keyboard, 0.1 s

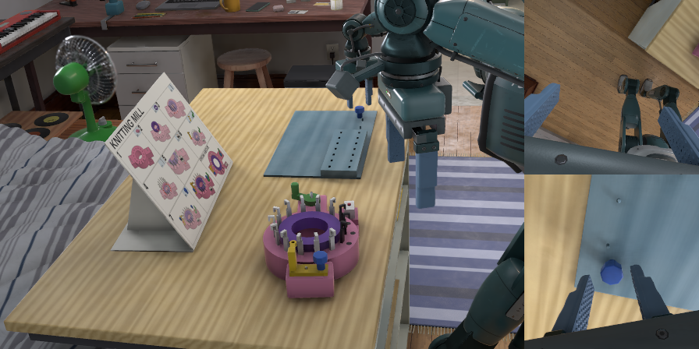R 193 749 1825, 0 100 0, -98 0 -22, 42. L 139 413 765, 0 100 0, -11 0 99, 110. Base. Camera 800, -5 46 89, 100 10 0

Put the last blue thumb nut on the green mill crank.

R> d1 f6
